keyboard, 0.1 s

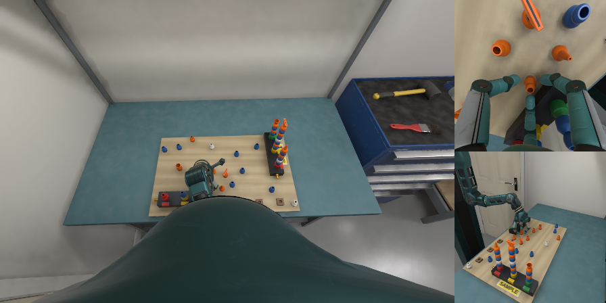R -97 798 310, 1 100 0, 4 0 -100, 41, tips 0 -29 152, 25 14 153, -25 14 152. Base. Camera 839, 0 86 51, 100 0 0

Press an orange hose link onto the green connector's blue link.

> a1 f4 x22 thumb 0 2 0 index -3 -1 0 middle 2 -1 0
